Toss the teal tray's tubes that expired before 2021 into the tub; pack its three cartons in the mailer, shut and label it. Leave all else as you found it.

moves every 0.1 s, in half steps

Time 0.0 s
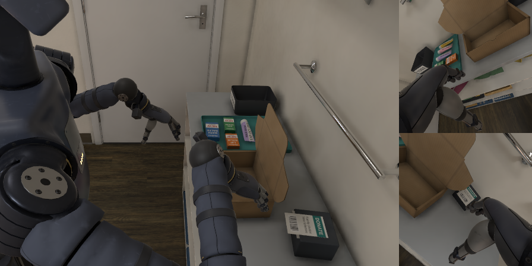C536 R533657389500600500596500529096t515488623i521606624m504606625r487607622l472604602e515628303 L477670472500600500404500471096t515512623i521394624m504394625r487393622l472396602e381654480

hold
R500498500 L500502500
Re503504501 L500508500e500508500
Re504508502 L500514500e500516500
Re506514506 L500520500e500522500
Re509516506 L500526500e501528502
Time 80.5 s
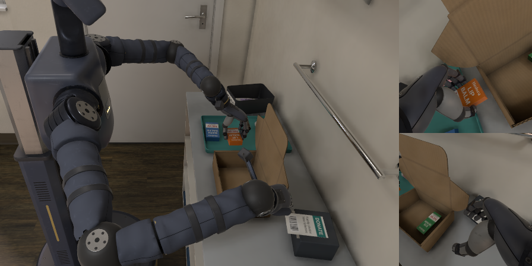C536 R551661397484586548595500532068t515506624i521588625m504588625r488589622l473591609e462635340 L544679490501599490400500493044t516484624i520425625m504426625r487426621l473427609e484630567

L504482382e551494397
L511490382e544496393
L514504387499498498500e534504392
L512540410t500478495l500501500e517524414
L508578441e504540439
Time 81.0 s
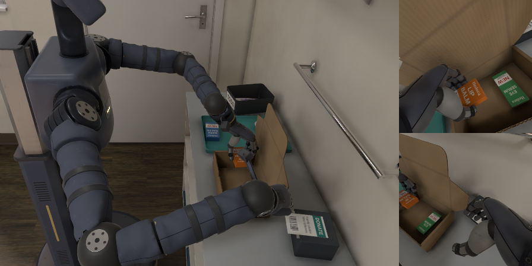C536 R551661397484586548595500532068t515506624i521588625m504588625r488589622l473591609e462635340 L547680460501599490400500492044t516484624i520425625m504426625r487426621l472427609e494632540

L505594474e495546465
L501590494
L499572503
L499552503t500483498i500510499m501506499r500501500
L498526501t500494500i500503500m500502500
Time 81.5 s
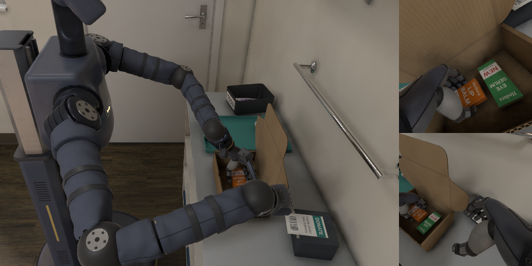C536 R551661397484586548595500532068t515506624i521588625m504588625r488589622l473591609e462635340 L548701457501599489400500492044t516485624i520425625m504426625r487426621l472427609e492642535

L498508501t500501500i500499500m500499500r500499500l500499500
Lt500502500i500498500m500498500r500498500l500497500
Lt500502500i500497500m500496500r500496500l500496500
Lt500503500i500496500m500496500r500495500l500495500
Lt500506500i500493500m500492500r500491500l500488500
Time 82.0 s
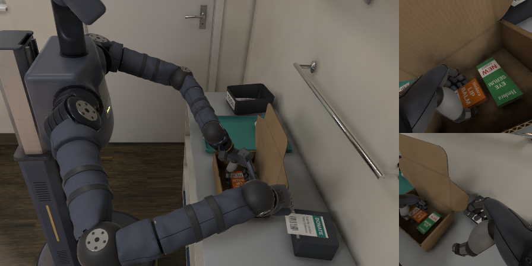C536 R551661397484586548595500532068t515506624i521588625m504588625r488589622l473591609e462635340 L548702457501599489400500492052t515488625i520422626m504422626r487422621l472423609e491643535

Lt500504500l500490500
Lt500502500
Lt500499500
hold
hold
L500474500
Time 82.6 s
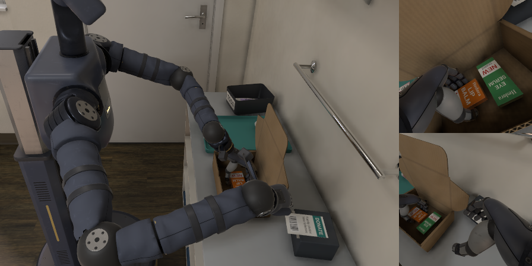C536 R551661397484586548595500532068t515506624i521588625m504588625r488589622l473591609e462635340 L548701457501599489400500492060t515491625i521416626m504415625r487415621l472413609e491643535

L500442500
L499412503e514452508
L495400510503500501500t500504500i500496500m500496500r500496500l501499500e514440515
L483418541507502500500
L469450576513502501500l500499500
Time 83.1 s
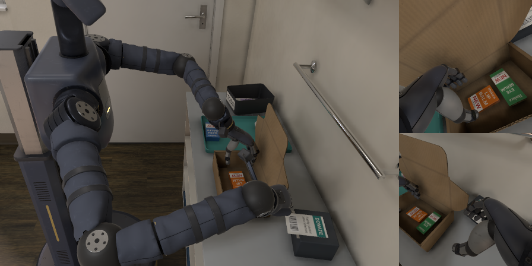C536 R551661397484586548595500532068t515506624i521588625m504588625r488589622l473591609e462635340 L545680463502600493400501492067t515494625i521413626m504412625r487412621l473412609e494632540

L462482602515502502500l499498499
L461506612518504503500e473488590
L466518616518504503500e468488588
L471518615518502503500l500499500e462488587
L473518616518502503500e458490583
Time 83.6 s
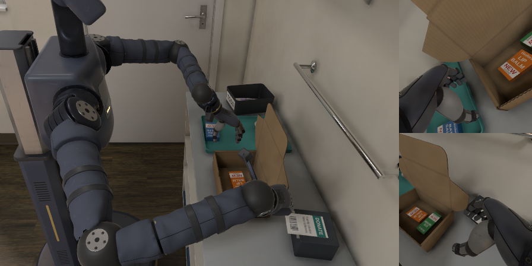C536 R551661397484586548595500532068t515506624i521588625m504588625r488589622l473591609e462635340 L536681494500600509400501495068t515495625i521412626m504412625r487411621l472409609e486628563

L476516616518504503500e453490579
L476516616517504501500e447486578
L473516616517502501500
L473514611517502501500
L473514604517504501500
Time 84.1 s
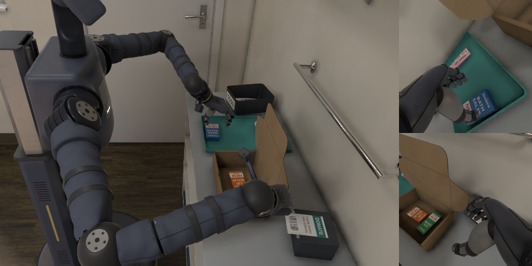C536 R551660397484586548595500532068t515506624i521588625m504588625r488589622l473591609e462635340 L529685526500597525400501498068t515495625i521412626m504412625r487411621l472410609e471625584

L476512583515502502500
L485508559510502501500
L493504530
L496502509503500501500
L500500500
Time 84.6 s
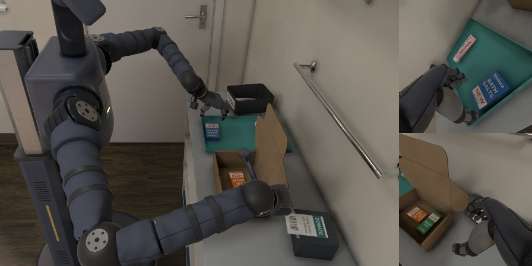C536 R551660397484586548595500532068t515506624i521588625m504588625r488589622l473591609e462635340 L526687537500595531400500500068t515495625i521412626m504412625r487411621l472410609e462625592

hold
hold
hold
L505522485500500514500t500499500r501500501e524494482
L509542473499502529500e541502467
L511546472499502529500r500501500e541512463
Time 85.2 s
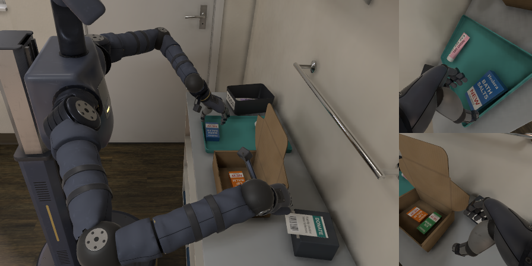C536 R551660397484587548595500532068t515506624i521588625m504588625r488589622l473591609e462635340 L527691534490595531401490500068t515494625i521412626m504412625r488411622l472410609e467625588

L510544478499502522500m500501500
L504538488500502512500
L499534498
L498520501
Li501499500
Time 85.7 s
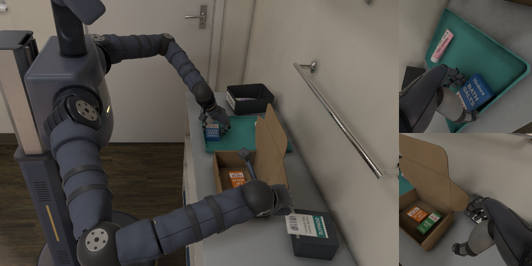C536 R551660397484586548595500532068t515506624i521588625m504588625r488589622l473591609e462635340 L528700531481593531402480501066t515494625i520413625m504412625r487412621l472410609e472629583

Lt500496500i501504500m500505500r500505500l500506500
hold
Lt500496500i501505500m500505500r500505500l500506500
Lt500501500i501505500m500505500r500505500l500506500
Lm500505500r500505500l500506500
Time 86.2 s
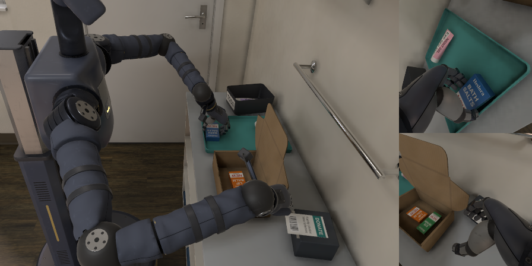C536 R551661397484586548595500532068t515506624i521588625m504588625r488589622l473591609e462635340 L528700531482593531402481501061t515492625i520415625m504418626r487418621l472418609e471629583

Lm500505500r500505500l500506500
Li501505500m500505500r500505500l500506500
Li501505500m500505500r500505500l500506500
Lm500506500r500505500l500506500
Lt500496500i501502500m500501499r500501500l500498500
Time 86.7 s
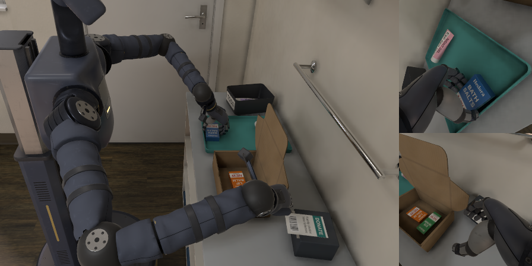C536 R551661397484586548595500532068t515506624i521588625m504588625r488589622l473591609e462635340 L528700531482593531402481501059t515494625i520415625m504425626r487426621l472428609e472629583

Lt500488500i501506500m500502499l500496500
Lt500481499i501509500m500503499
L497504502i501511500
L504498502t501481498m501509498r500503500l500502500
L513496501t502481498i500507500m501511498r500502500l500503500
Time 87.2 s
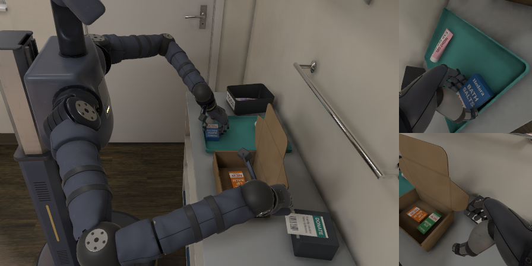C536 R551660397484586548595500532068t515506624i521588625m504588625r488589622l473591609e462635340 L528700531481593531402479501051t515489625i521422625m504424626r487426621l472424609e472629583

L520496502i500507499l500504500
L522504501t502485498i500506499m500508499r500502500l500505500
L519510500t502483498i500506499
L512512500t502484498i500503500m500505499r501500500l500500501
L507510503t502492500i500494501m500494500r500493500l500494501
